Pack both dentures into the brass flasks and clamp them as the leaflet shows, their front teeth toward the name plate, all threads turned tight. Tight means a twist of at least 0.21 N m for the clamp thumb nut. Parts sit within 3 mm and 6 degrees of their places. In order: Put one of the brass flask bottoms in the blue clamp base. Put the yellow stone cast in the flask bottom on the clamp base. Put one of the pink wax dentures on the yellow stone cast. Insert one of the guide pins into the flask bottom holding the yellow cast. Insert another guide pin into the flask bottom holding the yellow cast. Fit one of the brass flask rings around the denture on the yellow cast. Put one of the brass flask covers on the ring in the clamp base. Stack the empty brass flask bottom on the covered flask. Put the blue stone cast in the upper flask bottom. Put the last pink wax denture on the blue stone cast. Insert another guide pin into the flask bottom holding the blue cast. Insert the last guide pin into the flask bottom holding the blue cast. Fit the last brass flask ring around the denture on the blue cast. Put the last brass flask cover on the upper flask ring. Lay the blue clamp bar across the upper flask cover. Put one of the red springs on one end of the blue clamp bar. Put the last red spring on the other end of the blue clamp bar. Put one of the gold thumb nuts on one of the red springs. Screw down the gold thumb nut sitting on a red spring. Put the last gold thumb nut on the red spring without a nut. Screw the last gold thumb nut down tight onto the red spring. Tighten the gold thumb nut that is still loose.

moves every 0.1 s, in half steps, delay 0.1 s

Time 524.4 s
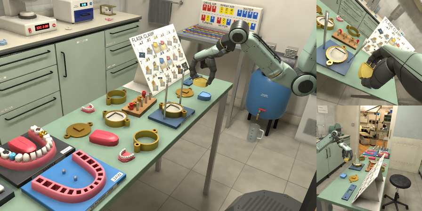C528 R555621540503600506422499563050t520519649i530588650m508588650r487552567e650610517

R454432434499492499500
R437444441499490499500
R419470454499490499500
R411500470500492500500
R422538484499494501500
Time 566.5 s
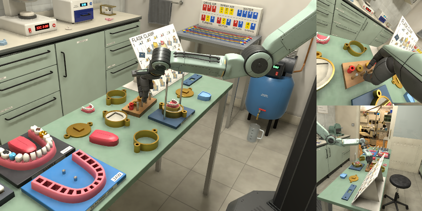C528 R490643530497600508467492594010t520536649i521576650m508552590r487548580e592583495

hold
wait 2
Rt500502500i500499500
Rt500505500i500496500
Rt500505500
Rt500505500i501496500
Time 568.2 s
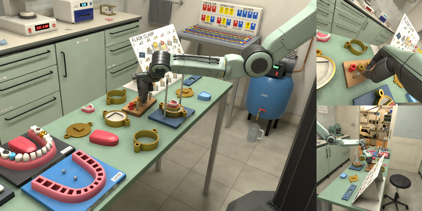C528 R490645530497600508467492594000t519545648i522568649m508552585r487548575e592583495

Rm500500496r500501497
R500496500
R500486500t502513496m500500496r500501497
R501474499
R504464499m500501497r500501497
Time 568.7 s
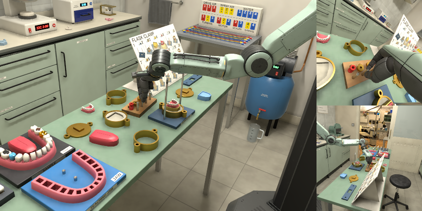C528 R490643530497600508468492594000t519545648i522568649m508553578r487550570e592583495

R510456499
R520442498501496499500
R534434496501494499500m500501499r500501499
R553446493500492500500
R567464491500488500500
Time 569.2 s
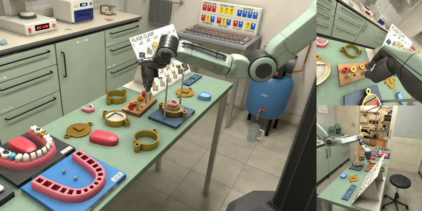C528 R496628529496600508464491593000t519545648i522568649m508554576r487551567e597587495

R571492493500488500500
R567522494500490500500
R550538496500492497500
R524538497
R507526499500498500500
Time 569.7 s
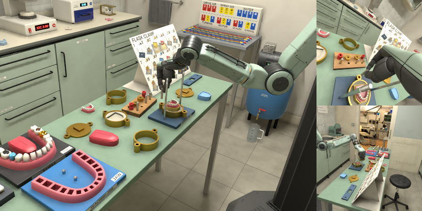C528 R513630528496600508456491589000t519545648i522568649m508554576r487551567e615599494

hold
R500502500
hold
hold
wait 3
R500502500
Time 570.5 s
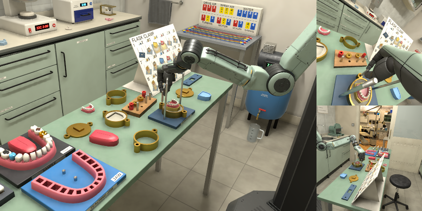C528 R513633528495600508455491589000t519545648i522568649m508554576r487551567e616600494

R500506500497500500500
R499506499
R499506501499500501500
R500506500
hold
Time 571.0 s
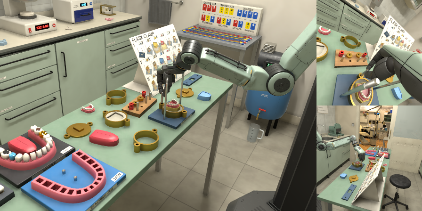C528 R513634528495600506455492589000t519545648i522568649m508554576r487551567e617600495

R500504500
R500504500
R500506500
R500508500
R500510500
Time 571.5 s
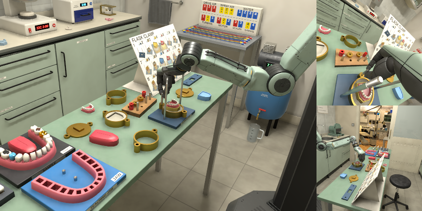C528 R513636528495600506455492589000t519545648i522568649m508554576r487551567e617600495

R500510500
R501510499
R501510499
R500508500
R500506500
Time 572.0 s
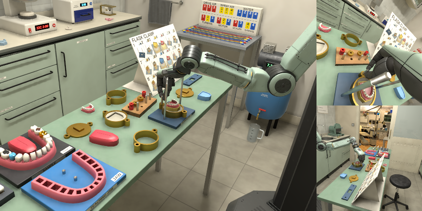C528 R513639527495600506455492589000t519545648i522568649m508554576r487551567e618601495

R500504500
hold
hold
Rt502510497i501491497
R500498500t501503499i501497499
Rt500499500i500501500
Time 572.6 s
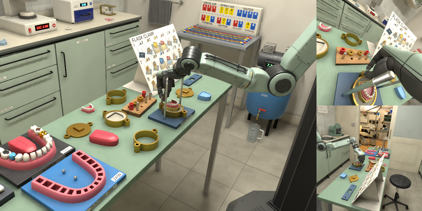C528 R513640527495600506455492589000t519545648i522568649m508554576r487551567e618601495

hold
Rt500499500
R500496500i500501500
R500486500t500498500i499503500
R500474500t500498500
